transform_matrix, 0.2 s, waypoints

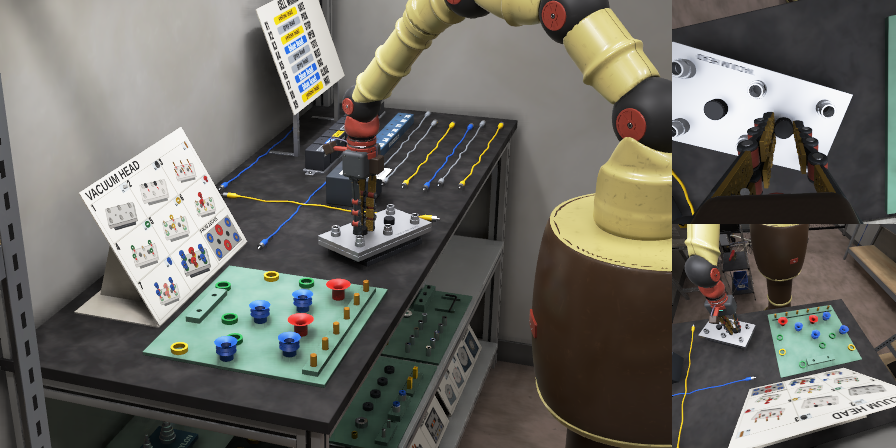R 500 -526 72, 0 1 -100, 45 89 1, 23. Camera 510 1630 1006, 2 -92 -40, -100 -2 -1
matrix: -0.891 0.453 0.001 0.500 0.453 0.891 0.008 -0.526 0.003 0.007 -1.000 0.072; gripper: 0.023

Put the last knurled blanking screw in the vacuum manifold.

matrix: -0.820 0.573 0.000 0.501 0.573 0.820 0.000 -0.527 0.000 0.000 -1.000 0.073; gripper: 0.038
